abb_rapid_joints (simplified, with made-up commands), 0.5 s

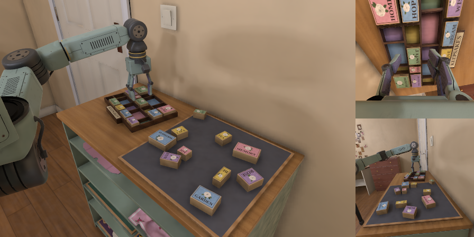R joints -56 98 80 86 82 100 90, 774 126 76, 0 0 -100, -86 51 0, 65. Torso joints 577. Base. Camera 107 -429 494, 73 42 -53, 50 -87 0
MoveAbsJ [-56.3,98.5,80.4,85.7,82.2,100.0,89.8], v10, fine, tool0;
g_MoveTo 64.7;
Set_torso [577.1];
Set_base [0.0,0.0,0.0];

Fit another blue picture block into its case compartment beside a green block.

MoveAbsJ [-57.4,100.5,77.9,104.3,76.7,99.0,101.8], v300, fine, tool0;
g_MoveTo 86.5;
Set_base [-0.1,0.0,0.0];
